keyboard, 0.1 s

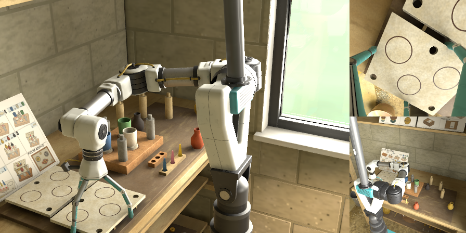R -263 866 1170, -5 100 -8, 47 10 88, 175, tips 0 -98 194, 100 52 187, -100 51 187. Base. Camera 887, -1 41 91, 100 2 0

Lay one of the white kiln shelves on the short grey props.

> r3 index -1 1 0
